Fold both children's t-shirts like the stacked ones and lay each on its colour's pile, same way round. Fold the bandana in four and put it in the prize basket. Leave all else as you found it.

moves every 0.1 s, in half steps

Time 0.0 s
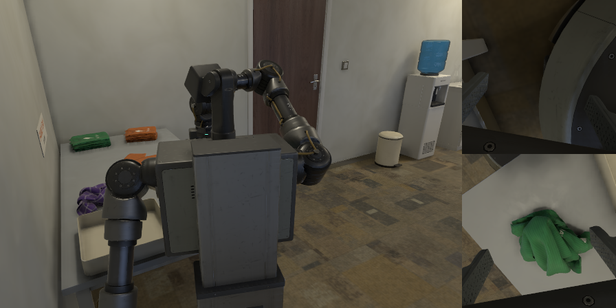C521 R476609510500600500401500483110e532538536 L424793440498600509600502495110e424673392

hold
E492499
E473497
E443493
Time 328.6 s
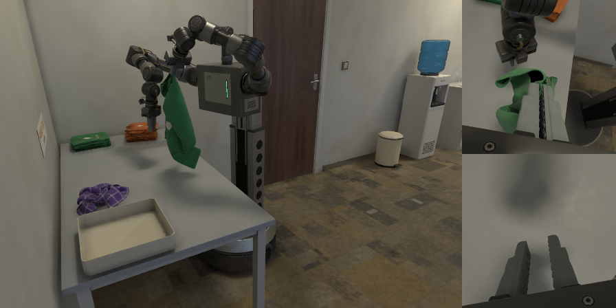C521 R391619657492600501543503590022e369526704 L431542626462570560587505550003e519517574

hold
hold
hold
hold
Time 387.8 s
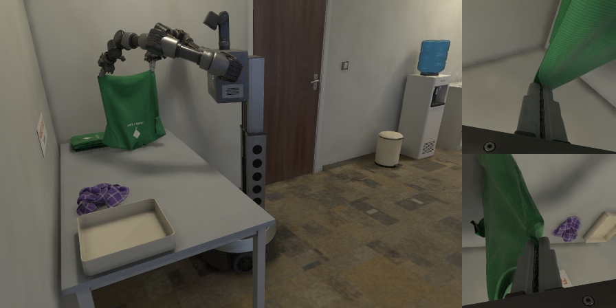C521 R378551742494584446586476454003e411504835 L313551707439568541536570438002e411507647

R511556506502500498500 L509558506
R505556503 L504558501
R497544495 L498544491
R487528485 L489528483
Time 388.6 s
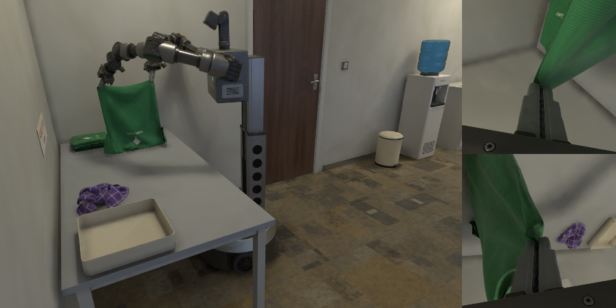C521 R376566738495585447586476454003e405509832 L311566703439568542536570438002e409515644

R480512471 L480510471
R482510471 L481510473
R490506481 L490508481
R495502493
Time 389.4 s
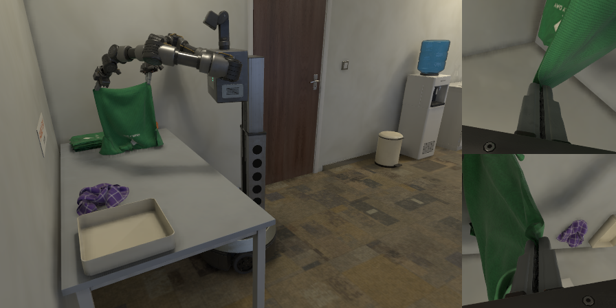C521 R372568733495585447586476454003e401509827 L307568698439568542536570438002e408518644

hold
R500500498
hold
hold
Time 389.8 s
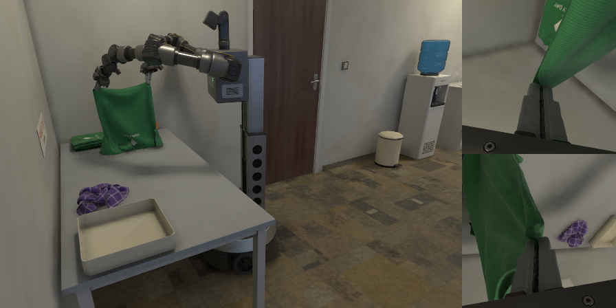C521 R372568733495585447586476454003e401509827 L307568698439568542536570439002e408518644

hold
hold
hold
hold
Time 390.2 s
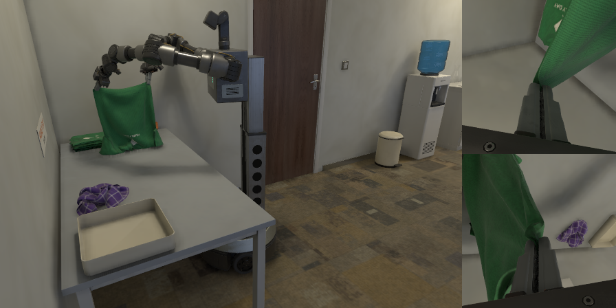C521 R372568733495585447586476454003e401509827 L307568698439568542536570439002e408518644

hold
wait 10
R510506480 L510508480498500500500
R523514460500500498500e484494472 L521516461496502499500
R530520447e478494460 L528520447496502499500
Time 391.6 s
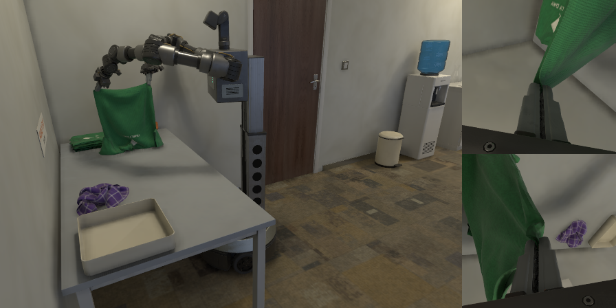C521 R374570730495585447585476454003e400509824 L308570695440568541536569437002e408517639

R531520443500498498500e478496459 L531522443497502497500
R530520447500498498500 L530522447497502497500
R529522451500500498500 L529524451495502497500
R529530453500500498500 L527530453495502497500
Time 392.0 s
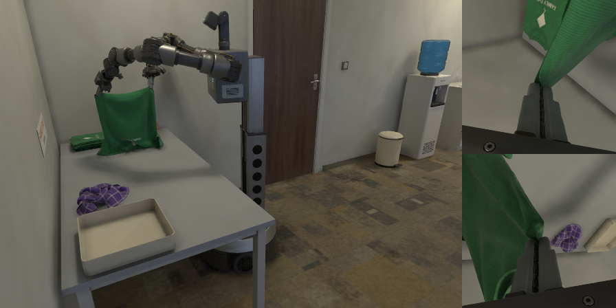C521 R379574719497585448586476454003e395508816 L314574684441570540536567435002e410517627

R527540451 L527540453495502497500
R527546449502500498500 L527548451e513510450
R527546449 L527550449496502499500
R527546451502500498500 L527546449496502499500
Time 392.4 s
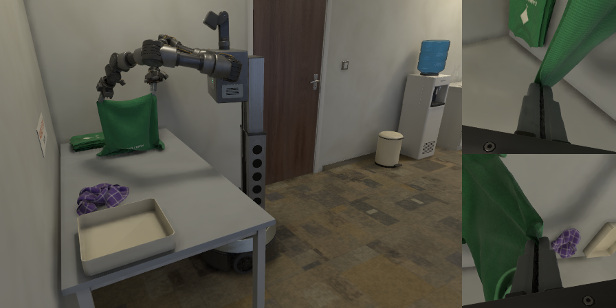C521 R384581710497586449585475454003e389511806 L319581676442572538536565433002e413518617

R529546451 L529546451497502497500
R529546453502500498500e477520438 L527544453497502497500
R527546453e481514437 L527546453497502497500
R527548451502500498500e481520435 L527548451496502499500
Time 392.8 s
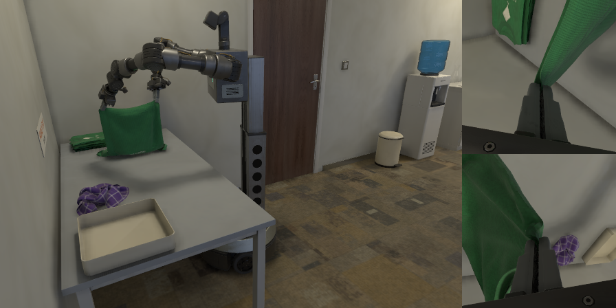C521 R390592700498587450585475454003e384515793 L324592665444574537537562431002e415522609

R527550449e482530433 L527550451496502499500
R527550451502500498500e484532431 L527550449496502499500
R527548453502500500500 L527550451497502497500
R529548453502500500500 L529552451497502497500
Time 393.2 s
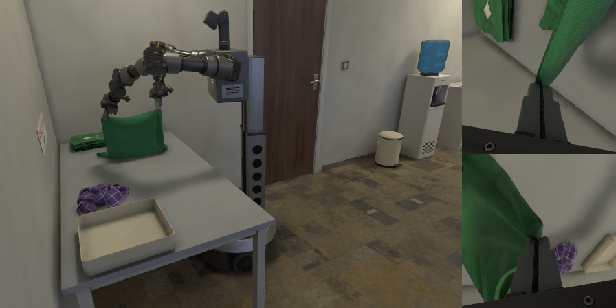C521 R394600691499587451585475454003e381521780 L329600656445575536536561429002e418526601

R529548451502500500500 L527548453
R527548451502500498500 L527550451496502499500
R527550451502500498500 L527550451496504499500
R527550453502500498500 L527550453497502497500
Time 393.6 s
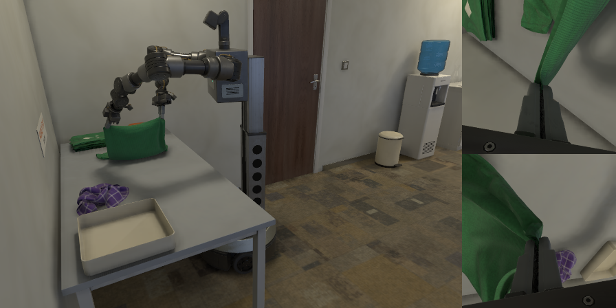C521 R400611680500588453585476453003e380528767 L335611645446577535535558427002e422531594

R529552453504500499500e507532428 L529554451497502497500
R527552453 L527552453496502499500e518520475
R527554451504500501500 L527554451496502499500e520530472
R527552451 L527552453496502499500
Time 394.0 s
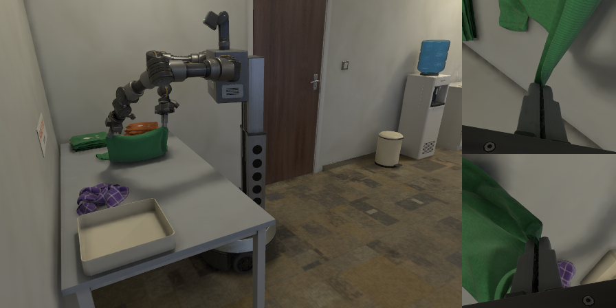C521 R405622670500590456585476453003e382535753 L340622636448578534535556425002e426536588

R527552451502500500500 L527554451497502497500
R527554453502500498500 L527556451497502497500
R527554453504500501500 L527554453497502497500
R526552456 L526552456
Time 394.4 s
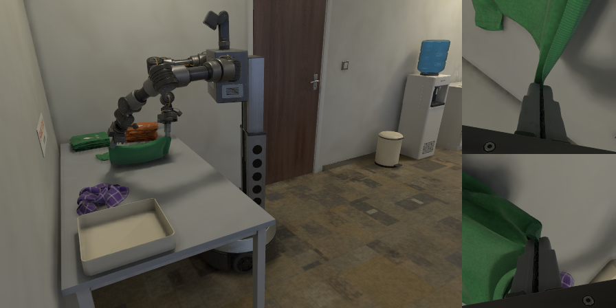C521 R410633660500591458585477453003e385544741 L345633626449580533535554424002e429543584

R525550458502500500500e526534446 L523550458496502499500
R523548462502502498500 L523550460e520542482
R521548461 L521550461496502499500e524544483
R521548461504500501500e528558463 L523550460
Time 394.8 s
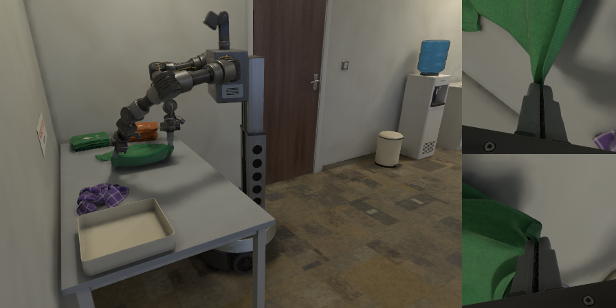C521 R415642652500591459585478452003e390551731 L349643618450581532535552422002e433550580

R520546463504500501500e529562467 L520546463
R515530477 L513530476498500500500
hold
L500500500
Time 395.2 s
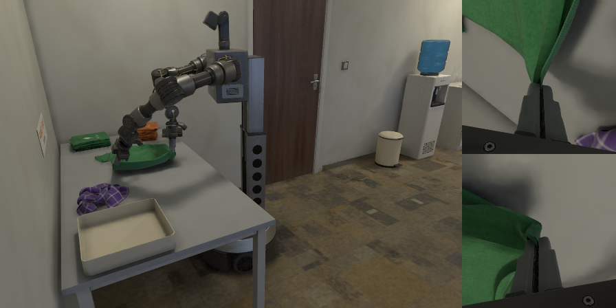C521 R418649647500592461585479451003e394559726 L352649613451581531535552422002e435554579

hold
R500500502
hold
hold
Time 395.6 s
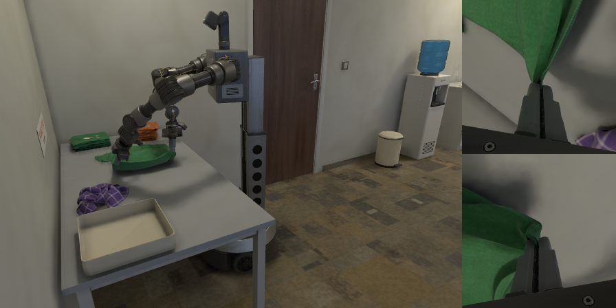C521 R418649647500592461585479451003e394559726 L352649613451581531535551421002e435554579

L500498500
hold
hold
hold
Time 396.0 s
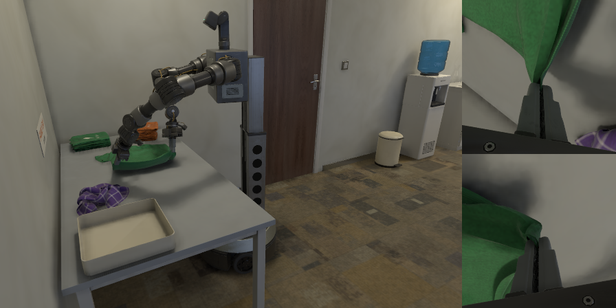C521 R418649647500592461585479451003e394559726 L352649613451581531535551421002e435554579

hold
hold
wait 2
Re499526512
Re502552521
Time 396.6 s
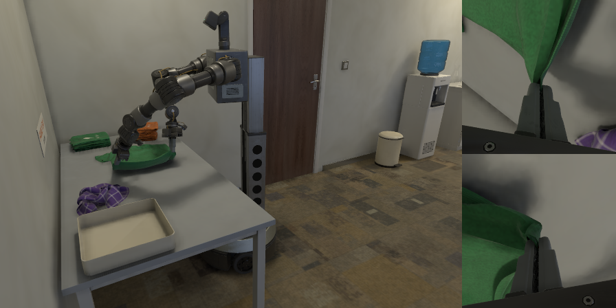C521 R418649647500592461585479451003e394560727 L352649613451581531535551421002e435554579

Re507572526
Re513574523
Re518574520
Re523574517
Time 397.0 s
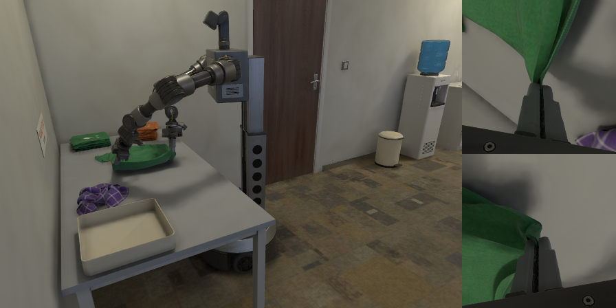C521 R418649647500592461585479452003e396575731 L352649613451581531535551421002e435554579

R503512495502504500500e528562504 L506512493500502500500
R507534487504512501500e534546487 L512532480504502501500
R513552478504518499500 L518552471506504501500
R516556475504520499500 L520558465505504503500
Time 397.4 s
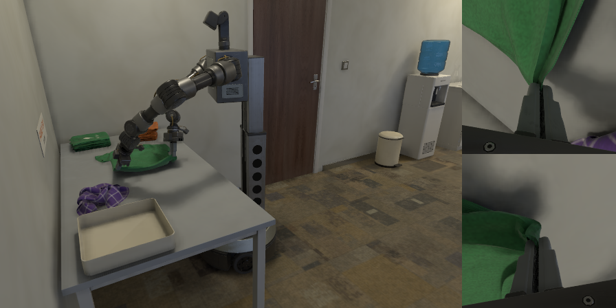C521 R419656645498593463580480444003e403585730 L354656609451580534533553422002e437558579

R516556475506524501500 L517558469509504504500
R513552478509530504500 L513554476516504503500
R509540486507528506500 L509540486516504501500
R506522493 L506520493
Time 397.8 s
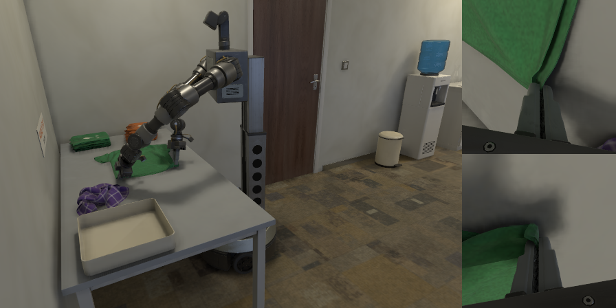C521 R421665641490594469570485430003e411589722 L357666604451576543530561426002e439569580

R500506500502506502500 L500504498
hold
hold
hold
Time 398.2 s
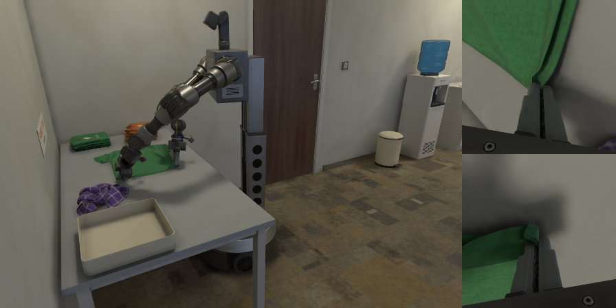C521 R421665641489595469569485429003e412590721 L357666605451576543530561426002e439570580

hold
hold
hold
hold
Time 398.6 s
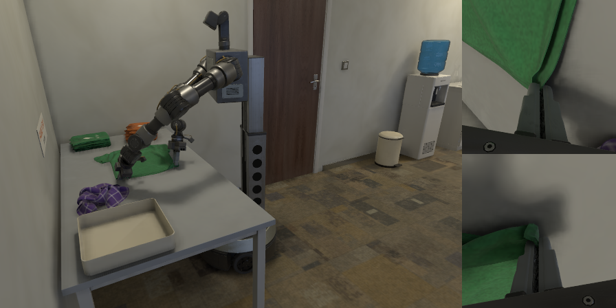C521 R421665641489595469569485429003e412590721 L357666605451576543530561426002e439570580

R500500500498500500517 L500500500500500500516
R500500498497500497500 L500500500500500502500
hold
R502500498497498497505 L500498500500500502519
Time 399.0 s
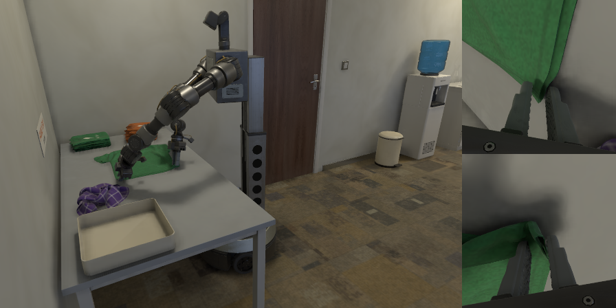C521 R421665640490594468569483430024e412590722 L357666605450576543530561426022e440570580

R506498491487494495500 L503494497
R507492485477490491500 L506488491
R507478485477486493500 L513472486497498497500
R506462491482484496500 L521458486493498494504
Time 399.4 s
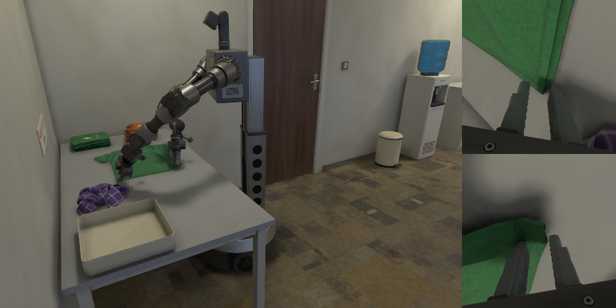C521 R422664638496590457572473436024e409592728 L358663603450576542530560426022e441567578

R497444512493480503500e463470521 L531442497492492488500
R486432536502476509503 L539436508494488482500
R479426551506472511500 L541430517494484478500
R475428558508472512515 L543434519494482478507e508428481
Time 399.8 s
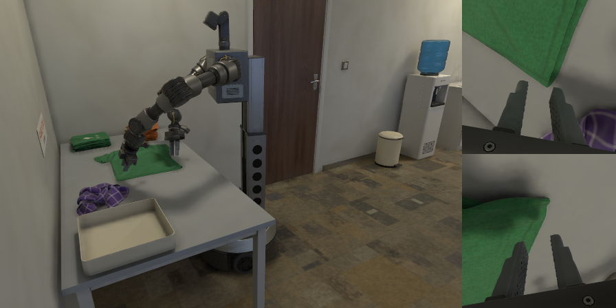C521 R421651643499589455582475449027e401585733 L365651603455582535541553426026e445554571

R469446567506474510500 L545450520500478480500
R468470575507476508500 L549472521508474481500
R464486580505476507500 L555486520512470482500
R465486578505476507500 L555488522512468482500
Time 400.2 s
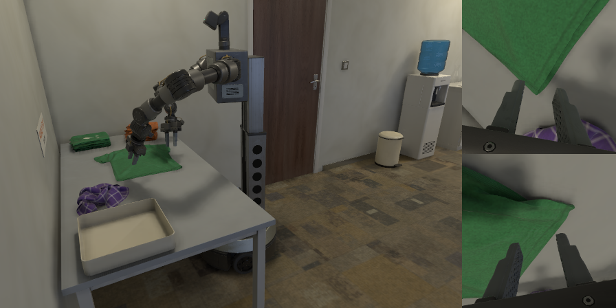C521 R415644657501591459591482463039e393579743 L374644607460587530560549436033e449547567

R465486578505476507500e466478571 L553488522512470484500
R465486578503478507500e468474571 L553488522512470484500
R466488581503478507500 L553488520512470484500
R464486580503478507500 L553488522512468484500
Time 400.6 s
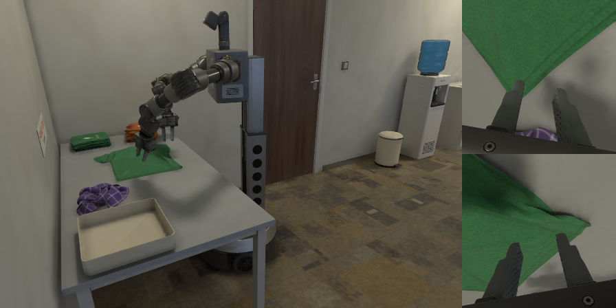C521 R408641673503592461597487478039e387574757 L385642611464589529576546454033e454545564

R464484580505476507500 L553486522510468484500
R464486580505476507500 L553488522510468484500
R467486579503476507500 L551486519509468486500
R465486578503476505500 L553488520509468486500e516490493
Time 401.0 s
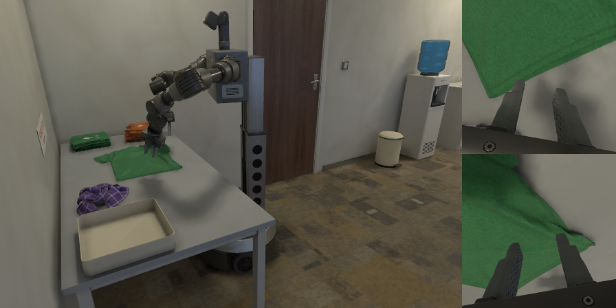C521 R401638690505593463600493495039e383570772 L396639615467591527590539479033e459545562

R465486578503476505500 L553488522509470486500
R464486580503476507500 L555488522510468484500
R467486579501478506500 L553488522510468484500
R465486578501478506500 L553486522509468486500
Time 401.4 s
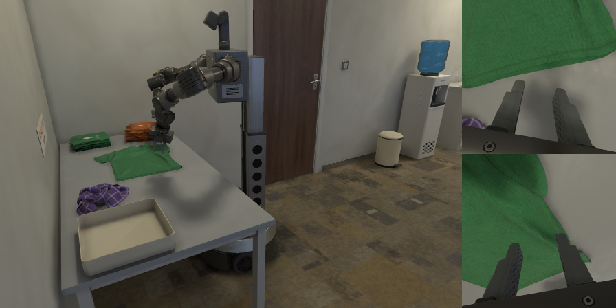C521 R394635706507594465599497511039e383566788 L407637619471592526596529501033e462543560

R465486578503476505500 L555488520507468485500
R465486578503476505500e508468569 L555488520507468485500
R464486580503476505500e510466568 L553488522507468485500
R464486580501476504500 L553488522507468485500
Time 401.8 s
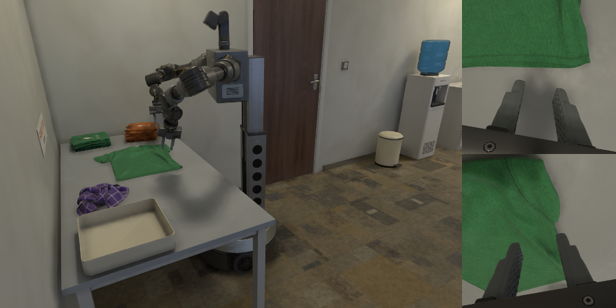C521 R388632719509594468597500525039e385560802 L416634623474594524596521521033e464542559

R464486580501476504500 L553488522507466485500
R468486573501478504500 L549488519505468487500
R479492549 L532492511504480491500
R491496521502494502500
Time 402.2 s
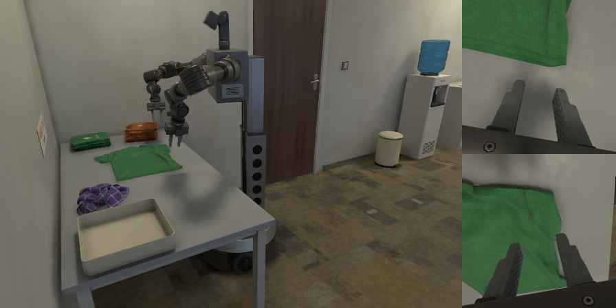C521 R382630734511595470592502539039e388556812 L425632626478595523591512540033e465541559

L502500500
L500500500500500500500
L500500500
hold
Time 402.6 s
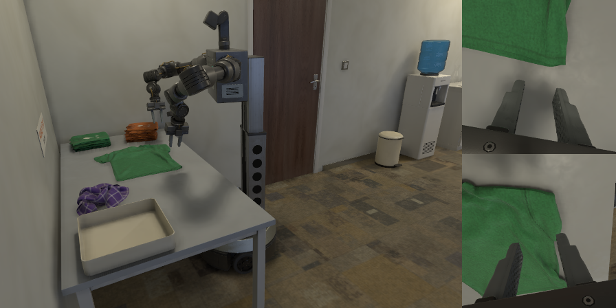C521 R382630734510595470592502539039e388556813 L425632626478595523591511541033e465541559

hold
hold
R500500498 L500500502
hold
hold
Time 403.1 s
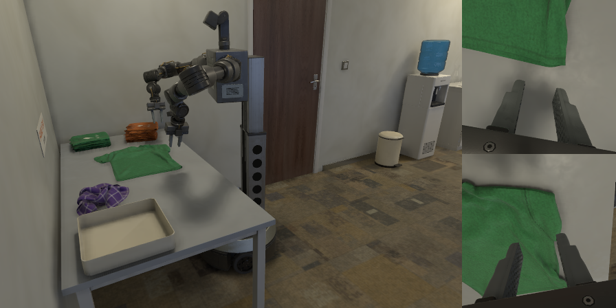C521 R382630733510595470592502539039e388556812 L425632626478595523591511541033e464541559

hold
R502500502 Le496494499
R503500505 L502500502 B501500502
R505500507500502500500 L501500504500502500500 B502500506
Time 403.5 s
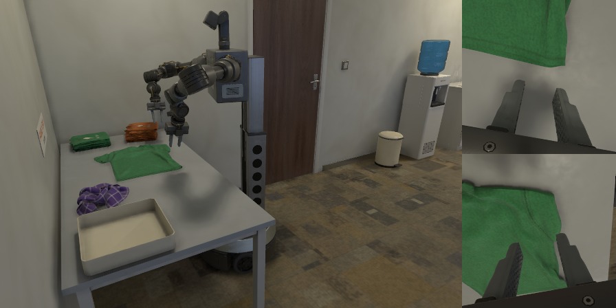C521 R382630734510595470592502539039e388556813 L426632627478595523591512541033e464540559

R507500508 L501500506 B503500509
R508500508500502500500 L501500506500502500500 B504500512
R511500515500502500500 L502500509500502500500 B505500514
R514500520500504500500 L501500513500504500500 B506500517
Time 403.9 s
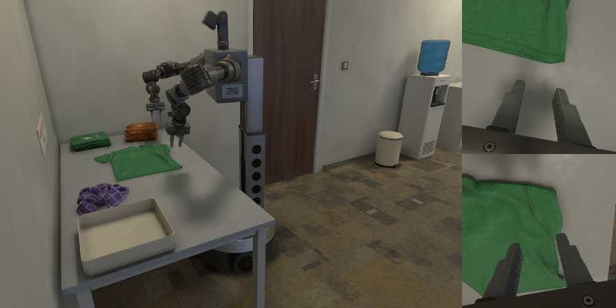C521 R381630731511595470591503541039e384556811 L427632625477595523590511542033e466540558

R516500527500506500500 L498500518500506500500 B506500518
R519500530500506500500 L494500521500506500500 B507500520
R520500534501508498500 L494500523500508500500 B507500521
R522500538501508498500 L493500525500508500500 B508500523
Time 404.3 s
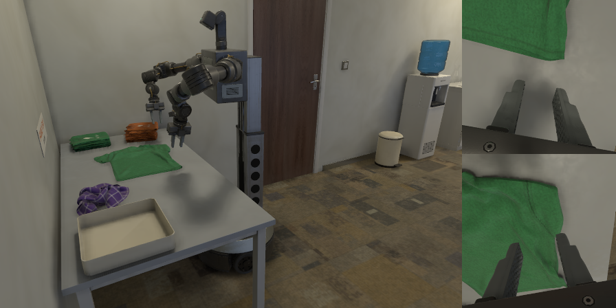C521 R381630730511595470591502542039e379556810 L429632624477595522589512543033e467541557

R521500540500508500500 L490500526500508500500 B508500524
R522500543500508500500 L489500528500508500500 B509500525
R521500543500510500500 L488500530500510500500 B509500525
R523500547500510500500 L486500531500510500500 B509500524
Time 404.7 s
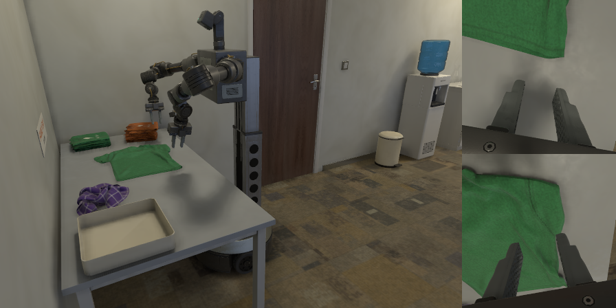C521 R381630728511595470590502543039e373556809 L429632624477595522589511544033e468541557

R524500548500510500500 L486500531500510500500 B508500524
R522500548500510500500 L485498531500510500500e458494518 B508500523
R522500544500508500500 L486498529500510500500e461496516 B508500522
R521500542500508500500e522490543 L486500527500510500500e465496515 B507500519
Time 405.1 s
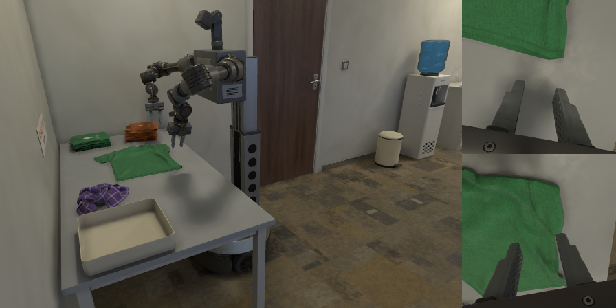C521 R381630729511595470590503543039e369556809 L429632624477595522589512544033e467540557

R519502540501508498500 L486502526500508500500e465500514 B506500518
R515498538500510500500 L486498524500508500500 B505500516
R514500534500508500500 L488500523500508500500 B505500514
R513502531500506500500 L488500519500506500500 B504500511
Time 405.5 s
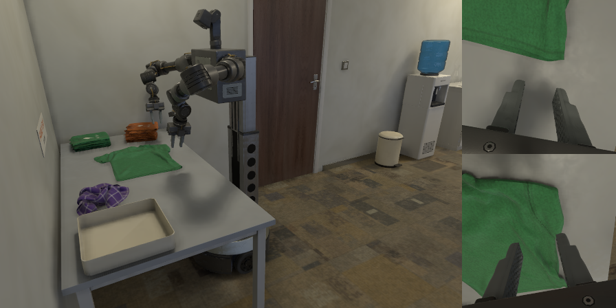C521 R381630730511595470591503542039e366554810 L428632625477595522589511543033e466540558

R510500523500504500500 L488500514500506500500 B503500508
R507500520500506500500 L489500512 B502500505
R505498516 L492500511500504500500
R502498513 L492498507
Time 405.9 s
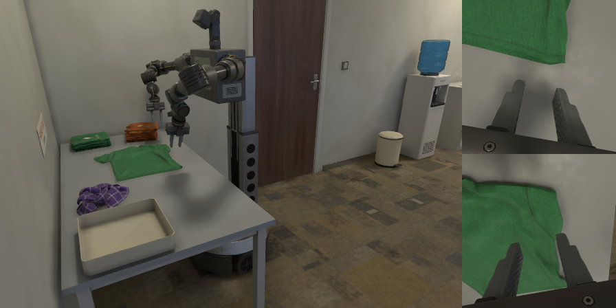C521 R381630732510595470592502540039e367553812 L426632626478595522590511542033e464540558

R501500510500502500500 L493498505500504500500
hold
R501500503
L500500500
hold
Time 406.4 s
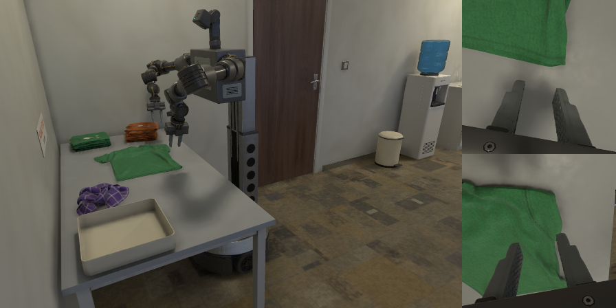C521 R382630733510595470592502539039e368553813 L425632626478595523591511540033e463540559

hold
R500504500 L500504500
R500514500e500514500 L500514500e500514500
R500532500e500532500 L500532500e500532500
R500548500e500546500 L500548500e500548500
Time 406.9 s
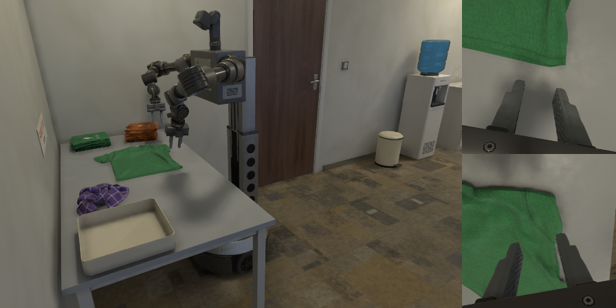C521 R382633733510595470592503539039e368556813 L426635626478595523591511540033e463543559

R500556500e500552500 L500556500e500556500
R500556500e500552500 L500556500e500554500
R500552500e500552500 L500552500e500552500
R500548500e500550500 L500548500e500550500
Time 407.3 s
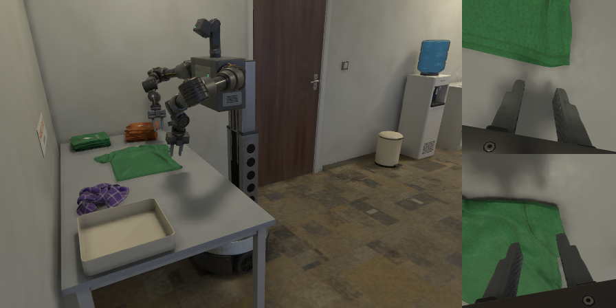C521 R382644733510595470592502539039e368566813 L425646627478595523591511540033e463554559

R500540500e500546500 L501540498e501542498
R500528500e500536500 L501530498e501530498
R500512500
hold
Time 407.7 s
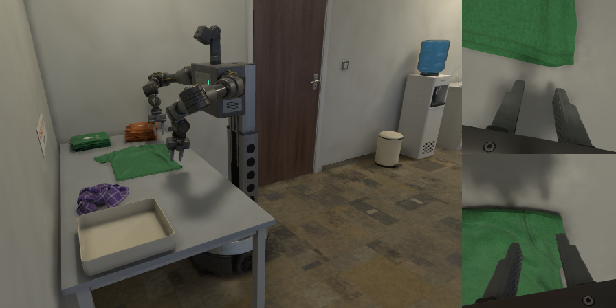C521 R381650733510595470592502539039e368573813 L425652626478595523591511540033e463560559

hold
hold
hold
R519524481512496500497 L492520532496498491497
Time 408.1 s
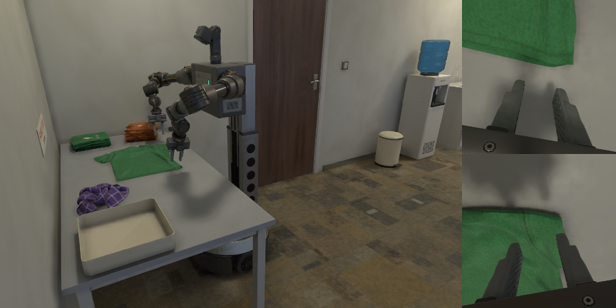C521 R382650733510595470592502539039e368573813 L425652626478595523591511540033e463560559

R540546465523492499500 L484538562493494483500
R551562453530490498500e424532338 L476550581489492478500
R546560454529492497500e436512333 L475548575491492479500
R532538470521494500500e459498379 L488532551493496487500
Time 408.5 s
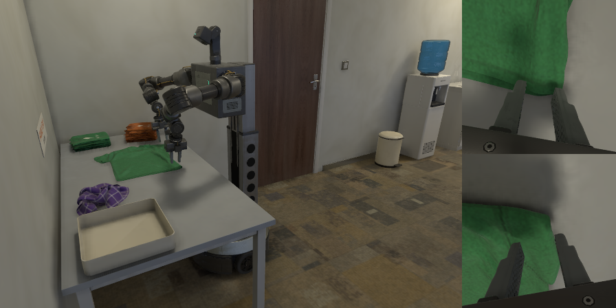C521 R389659727512598485590495543036e356578787 L422659638488598517590504544030e441564574

R517514489e484498446 L499512522497498494500
hold
L502498501
hold
